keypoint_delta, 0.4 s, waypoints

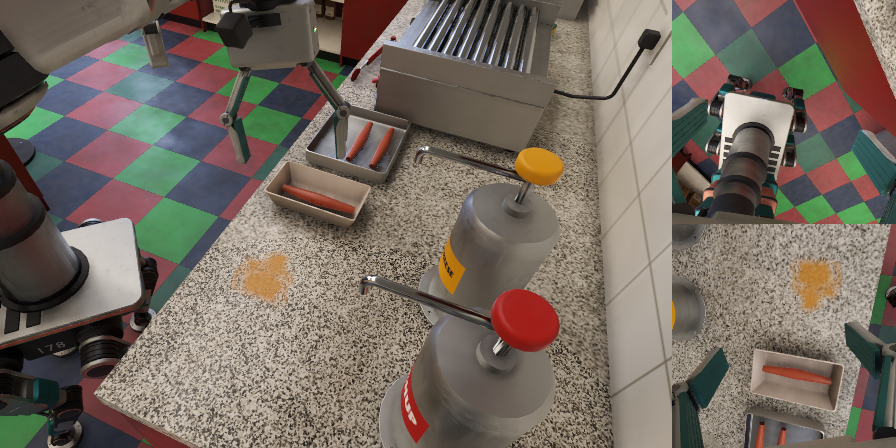R -38 351 447, 15 96 -25, -98 17 5, 122. L -281 323 677, 0 100 0, 39 0 -92, 144. Camera 540, 5 74 67, 100 -6 0

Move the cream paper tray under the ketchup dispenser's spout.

R488536559521493579561485416 L500500500
